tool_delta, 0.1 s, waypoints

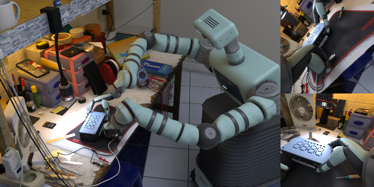R -196 746 969, -18 80 -58, -96 -1 29, 67, tips 10 -1 105, 19 81 107, 5 76 106. L -116 777 862, 10 99 -1, 88 -10 -46, 0, tips 15 -32 90, 16 -46 91, 5 -37 59. Camera 780, -1 55 84, 100 2 0

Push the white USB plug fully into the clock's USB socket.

R496500507502499501486t501546495i497471500m500489498 L499499499501500500500t501497499i500502498m500500498
